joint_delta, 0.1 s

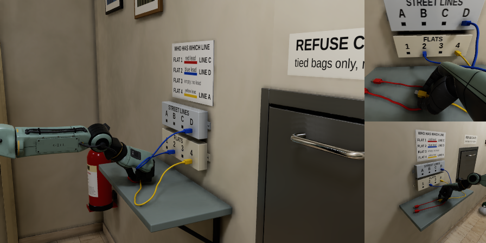R joints -17 -5 92 19 -40 25, 542 237 19, 5 58 -82, 100 -8 0, 13, tips 20 34 148, 20 79 150, 8 53 90, -13 49 80. Torso joints 806. Camera 428 -977 434, 21 96 -18, 98 -22 0

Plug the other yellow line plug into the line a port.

R494496504477506531501t500500500i501499500m500500500r500500500
